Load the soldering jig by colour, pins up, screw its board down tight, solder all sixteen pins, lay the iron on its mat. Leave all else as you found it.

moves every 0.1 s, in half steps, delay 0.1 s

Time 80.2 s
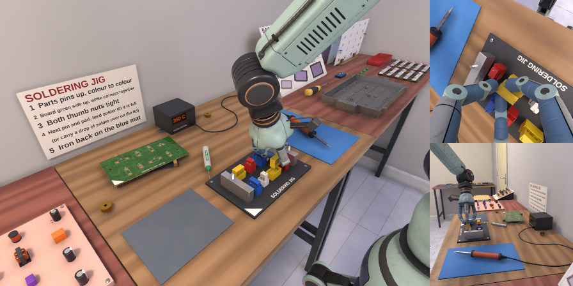C534 R540595378534588533437547438015t500486646i514507646m485508646e578479341

hold
hold
R500506500497500507500
R502514500496498513500
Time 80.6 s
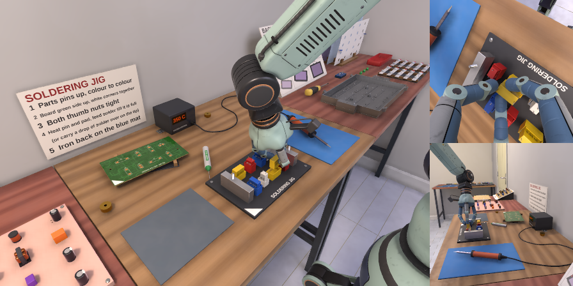C534 R540596378534588533437547438015t500486646i514507646m485508646e577479341

R502514500498498511500
R500512498499500506500
R500512498
R500512500
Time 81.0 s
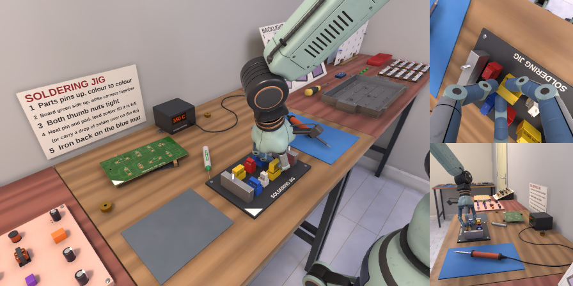C534 R540599378527591531434541437015t500486646i514507646m485508646e579479341

R500510500
R500508500
R500506500
R500502500
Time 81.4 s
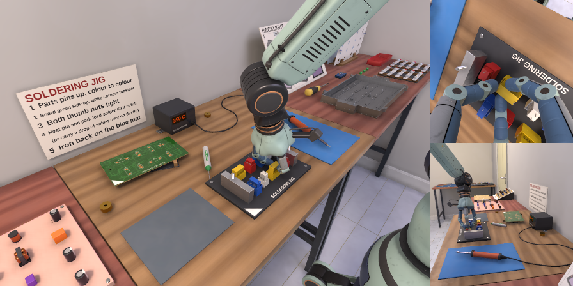C534 R540601378527591531434542437015t500486646i514507646m485508646e578479341

hold
hold
Rt500499500i498500499m502500499
Rt500496501i501501500m499501500
Rt500493501i504503501m497503500
